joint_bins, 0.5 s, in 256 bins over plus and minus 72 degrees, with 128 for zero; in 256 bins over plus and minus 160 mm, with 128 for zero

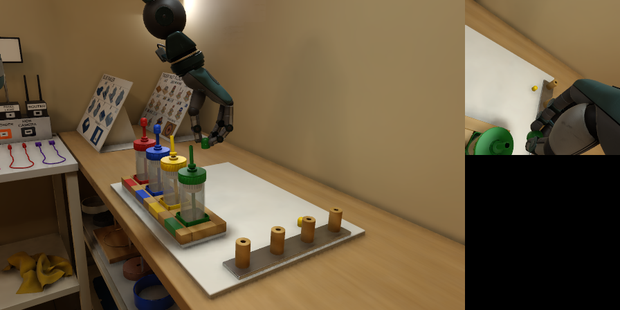R joints 24 33 125 -5 -5, 483 -177 235, -18 2 -98, 92 -34 -18, 9, tips 15 33 124, 21 57 126, 4 58 125. Torso joints 829. Base. Camera 137 -797 418, 53 80 -30, 84 -55 2

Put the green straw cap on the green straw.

125 118 138 124 130 0 128 128 128 128 128 128 128 128 128 128 128 128 128
